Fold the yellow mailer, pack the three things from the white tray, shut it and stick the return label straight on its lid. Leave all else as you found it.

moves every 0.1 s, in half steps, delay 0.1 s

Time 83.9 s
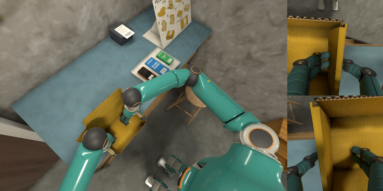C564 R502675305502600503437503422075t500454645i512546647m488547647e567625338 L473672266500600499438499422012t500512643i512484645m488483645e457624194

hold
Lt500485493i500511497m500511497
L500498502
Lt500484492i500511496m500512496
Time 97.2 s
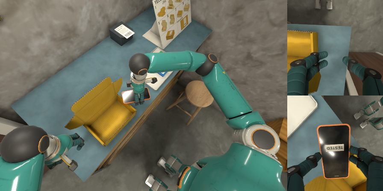C564 R504653322502600500531499405062t500461645i512539647m488539647e574609342 L448638259500600498438499422033t500526645i512476646m488476647e457597188

R449502443500464500500e444498469
R449504443500464502500
R449500445500464502500
R447500443500462502500
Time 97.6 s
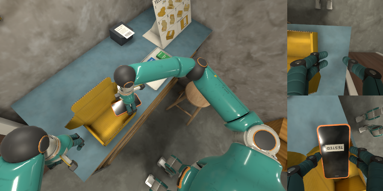C564 R492654310501600500556499417062t500461645i512539647m488539647e561609334 L448638259500600498438499422033t500526645i512476646m488476647e457597188

R447502443500462500500
R449504443500462500500
R452502446500466502500
R472500468500480502500
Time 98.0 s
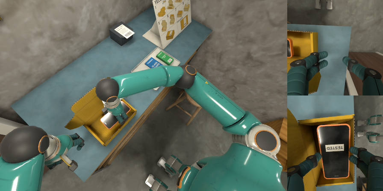C564 R481654297502600500577499436062t500461645i512539647m488539647e549609324 L448638259500600498438499422033t500526645i512476646m488476647e457597188

L500500500
R500500500
R500500500
R498504500
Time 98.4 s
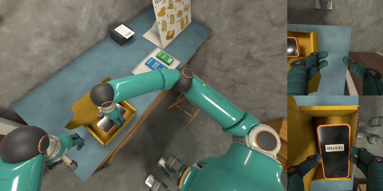C564 R480654296501600501579499438062t500461645i512539647m488539647e548609322 L448638259500600498438499422033t500526645i512476646m488476647e457597188

R491532507500502500500
R486564512500506500500e496526498
R491580511
R495578505
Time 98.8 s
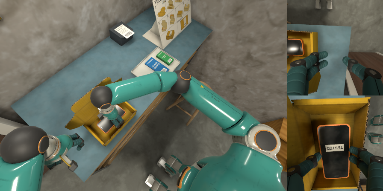C564 R477666298501600500577499436062t500461645i512539647m488539647e547614322 L448638259500600499438499422033t500526645i512476646m488476647e457597188

R500560500
R500538500t500513498i500490499m500491499
R500520498t500504500i500497500m500497500
Rt500499500i500501500m500501500
